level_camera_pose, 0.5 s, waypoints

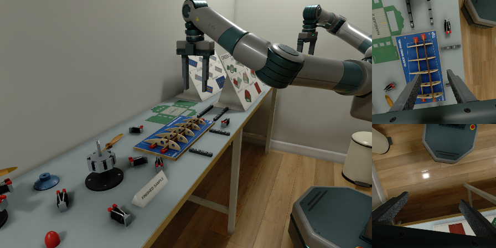R 644 245 1349, 0 100 0, -75 0 -66, 128. L 30 236 878, 0 100 0, 88 0 -48, 64. Base. Camera 433, -1 40 92, 100 2 0
R661561587500600500425500434128 L507559469500600500588500452064 B500500500

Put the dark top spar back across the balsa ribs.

R661561587501600501425501434128 L507559470500600500588500452064
